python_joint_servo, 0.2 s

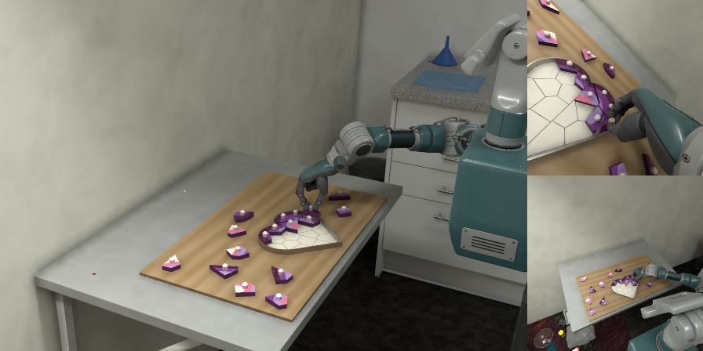R joints 52 61 -58 121 47 -73 49, 493 -185 57, 0 0 -100, 99 12 0, 6, tips 15 37 124, 23 59 125, 6 58 125, -10 42 56, -22 42 51. Torso joints 630. Base. Camera -103 1299 849, 41 -82 -41, -89 -45 2
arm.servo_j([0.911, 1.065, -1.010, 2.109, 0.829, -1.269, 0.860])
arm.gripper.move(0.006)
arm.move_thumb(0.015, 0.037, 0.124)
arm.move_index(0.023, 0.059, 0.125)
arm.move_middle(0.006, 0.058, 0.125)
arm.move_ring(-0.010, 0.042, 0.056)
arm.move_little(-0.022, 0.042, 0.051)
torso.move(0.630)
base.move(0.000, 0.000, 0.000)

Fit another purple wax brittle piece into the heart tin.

arm.servo_j([0.907, 1.061, -1.013, 2.110, 0.817, -1.273, 0.867])
arm.gripper.move(0.000)
arm.move_thumb(0.016, 0.044, 0.122)
arm.move_index(0.022, 0.055, 0.124)
arm.move_middle(0.006, 0.055, 0.124)
arm.move_ring(-0.011, 0.043, 0.056)
arm.move_little(-0.021, 0.041, 0.051)
